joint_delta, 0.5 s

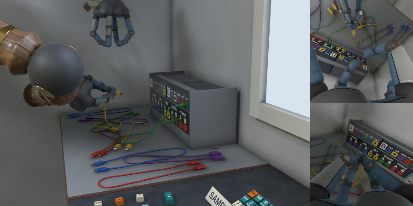R joints 28 66 -123 121 -35 -76 -142, 636 139 974, 88 46 -12, 38 -82 -43, 0, tips 0 -8 180, 6 3 182, 0 11 180, -13 -1 180. L joints -55 94 81 105 -96 -97 -66, 668 201 1135, 0 0 -100, -96 27 0, 23, tips 0 21 163, 146 0 157, 0 -21 162, -146 0 158. Torso joints 347. Base. Camera 460 -1057 1209, 27 93 -23, 96 -29 -3

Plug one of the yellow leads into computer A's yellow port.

R301409596271455237375500t500514492i479497488m500483490r518501490 L509492489490506486874500t500500500i500500500m500500500r500500500 B500500500
